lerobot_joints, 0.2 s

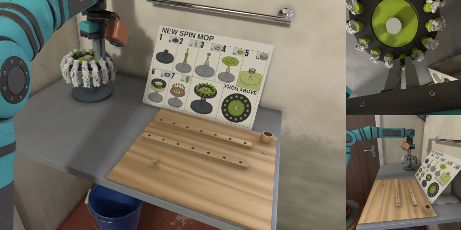R joints -12 20 70 1 90 121, 841 175 180, 0 1 -100, 95 -32 0, 9. Camera 53 -305 545, 80 20 -56, 28 -96 7
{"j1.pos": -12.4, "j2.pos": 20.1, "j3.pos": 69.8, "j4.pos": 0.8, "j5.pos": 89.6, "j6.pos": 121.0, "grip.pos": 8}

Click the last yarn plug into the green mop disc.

{"j1.pos": -11.6, "j2.pos": 19.2, "j3.pos": 72.3, "j4.pos": 2.8, "j5.pos": 86.7, "j6.pos": 120.1, "grip.pos": 0}
